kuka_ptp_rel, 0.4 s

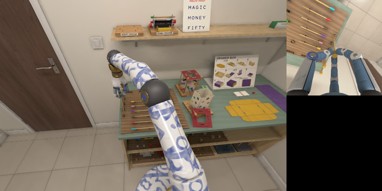R joints -19 48 18 51 -14 82 -55, 596 273 1036, 1 0 -100, 4 100 0, 9, tips 0 -11 146, 12 7 146, -12 7 146. Torso joints 534. Base. Head -2 43. Camera 23 150 1563, 73 -2 -68, -3 -100 0

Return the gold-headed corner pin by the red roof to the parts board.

PTP_REL {A1 -0.09, A2 0.45, A3 0.08, A4 -0.18, A5 0.23, A6 -0.47, A7 0.36}
GRIP(0.0)
